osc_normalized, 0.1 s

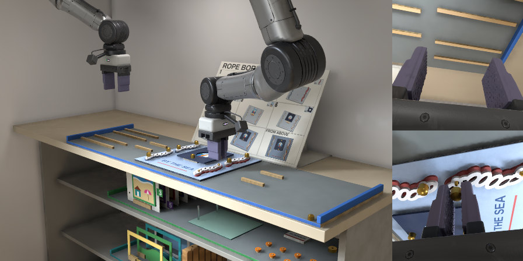R 177 -88 53, 0 0 -100, -100 -2 0, 12. L 151 339 197, 0 0 -100, -2 100 0, 67. Base. Camera -747 -977 415, 67 71 -22, 72 -69 0

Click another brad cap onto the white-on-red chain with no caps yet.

[-0.001, 0.001, -0.020, 0.000, 0.000, 0.000, 1.00, 0.000, 0.000, 0.000, 0.000, 0.000, 0.000, -0.42, 0.000, 0.000, 0.000]
